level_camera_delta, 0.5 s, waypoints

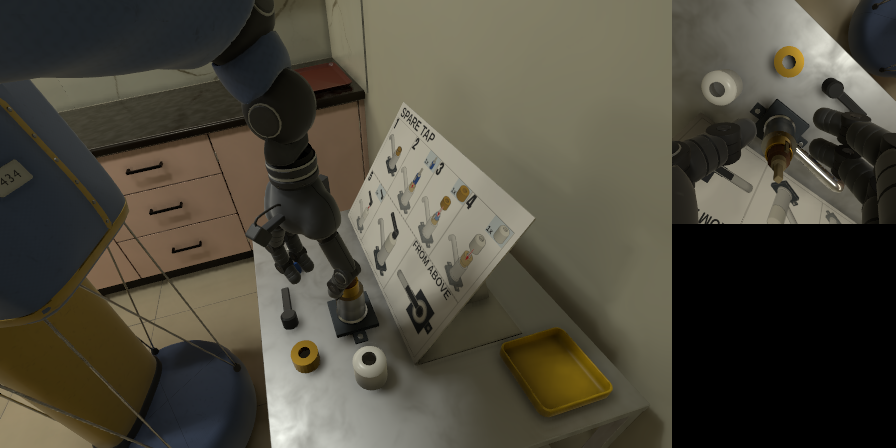R -80 398 364, -1 100 0, -77 -1 64, 49, tips 0 -36 176, 15 35 178, -15 35 178. Base. Camera 561, -8 63 77, 99 12 0

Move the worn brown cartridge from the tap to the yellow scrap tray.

R543531544499563499499t500500500i500500500m500500500 B500500499
